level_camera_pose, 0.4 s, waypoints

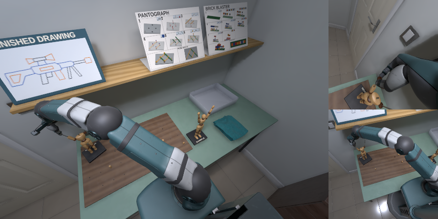R -588 588 375, 5 100 -6, -90 7 43, 2, tips 16 35 124, 15 60 126, 7 44 66. Base. Head -28 47. Camera 947, 0 73 68, 100 0 0
R353647344505600494410507543002t500500500i500500500m500500500 B500500500 E500500

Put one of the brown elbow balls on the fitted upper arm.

R355657346501600494411503546000t500505499i501493498m500500501
